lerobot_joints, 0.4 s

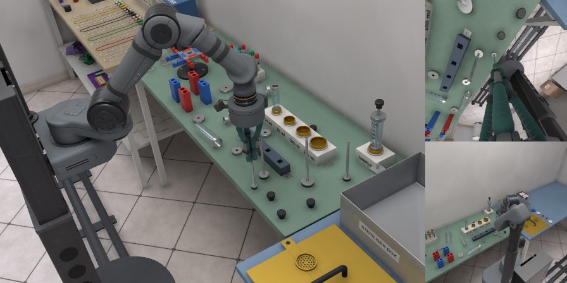R joints 54 -27 34 103 -13 50 -24, 486 -292 133, -1 0 -100, -27 -96 0, 6. Torso joints 781. Base. Camera -51 -1293 1069, 31 73 -60, 87 -48 -13
{"j1.pos": 53.6, "j2.pos": -27.1, "j3.pos": 34.2, "j4.pos": 103.3, "j5.pos": -13.0, "j6.pos": 50.1, "j7.pos": -23.9, "grip.pos": 5, "t1.pos": 781.1, "forward.pos": 0.0, "left.pos": 0.0, "turn_left.pos": 0.0}

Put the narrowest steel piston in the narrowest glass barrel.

{"j1.pos": 53.4, "j2.pos": -26.8, "j3.pos": 32.3, "j4.pos": 102.7, "j5.pos": -13.9, "j6.pos": 53.0, "j7.pos": -24.9, "grip.pos": 0, "t1.pos": 781.1, "forward.pos": 0.0, "left.pos": 0.0, "turn_left.pos": 0.0}
